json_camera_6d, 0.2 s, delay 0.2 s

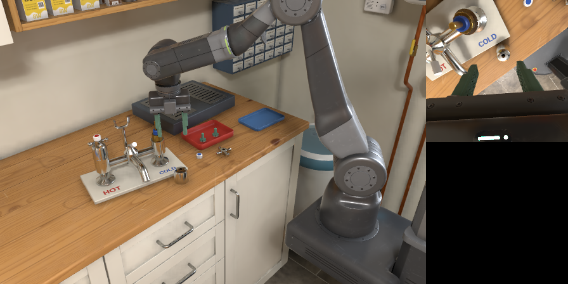R -118 -32 1103, 2 85 52, 99 -9 10, 62. Camera 708, -2 -85 -52
{"arm": {"position": [-0.118, -0.032, 1.103], "rotation": [-0.132, -0.516, 0.846, 0.991, -0.087, 0.101], "gripper": 0.062}}

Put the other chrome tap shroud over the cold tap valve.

{"arm": {"position": [-0.098, 0.039, 1.123], "rotation": [-0.435, -0.462, 0.773, 0.900, -0.240, 0.363], "gripper": 0.062}}
